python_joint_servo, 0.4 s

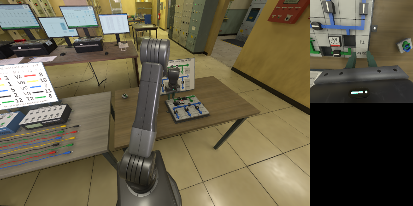R joints 30 47 72 0 60 144, 525 -344 887, 1 0 -100, -11 99 0, 31. Torso joints 422. Base. Head -16 43. Camera -89 -25 1469, 70 -20 -69, -28 -96 0
arm.servo_j([0.524, 0.827, 1.254, 0.003, 1.055, 2.510])
arm.gripper.move(0.031)
torso.move(0.422)
base.move(0.000, 0.000, 0.000)
head.move(-0.283, 0.757)

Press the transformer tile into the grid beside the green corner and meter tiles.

arm.servo_j([0.341, 0.715, 1.476, 0.001, 0.946, 2.388])
arm.gripper.move(0.037)
